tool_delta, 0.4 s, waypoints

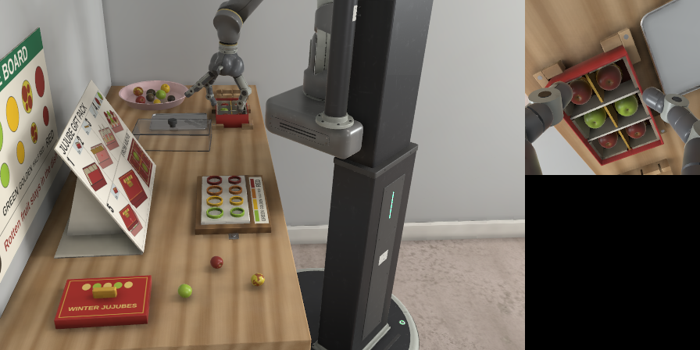R -110 658 1724, -6 100 2, -92 -6 38, 73, tips 0 -54 176, 30 125 157, 0 42 178, -30 125 157. Base. Camera 738, 1 47 88, 100 -2 0

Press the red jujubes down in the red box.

R500500500500500500486t500508500i500500500m500492500r500500500 B500500500
